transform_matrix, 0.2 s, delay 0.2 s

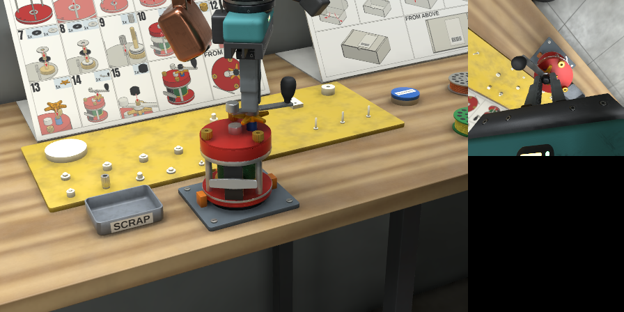R 577 278 146, 0 0 -100, -61 79 -1, 18. Base. Camera -62 898 515, 66 -60 -45, -69 -73 -3
matrix: -0.795 -0.607 0.005 0.577 -0.607 0.795 -0.004 0.278 -0.001 -0.006 -1.000 0.146; gripper: 0.018
base: 0.000 0.000 0.000

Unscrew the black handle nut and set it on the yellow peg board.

matrix: -0.032 -0.999 0.005 0.577 -1.000 0.032 0.000 0.278 -0.001 -0.005 -1.000 0.146; gripper: 0.012
